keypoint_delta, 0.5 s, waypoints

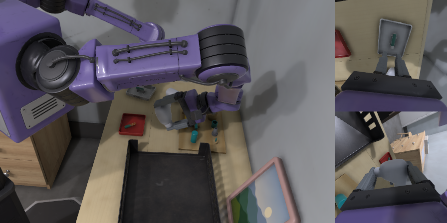R 35 630 697, -84 52 14, -48 -84 24, 82. L -23 691 948, 0 100 0, 35 0 94, 24. Base. Camera 1517, 5 66 75, 100 -7 0

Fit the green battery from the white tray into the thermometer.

R500500500495491502505508498 L496531500500500500501500500 B500500500
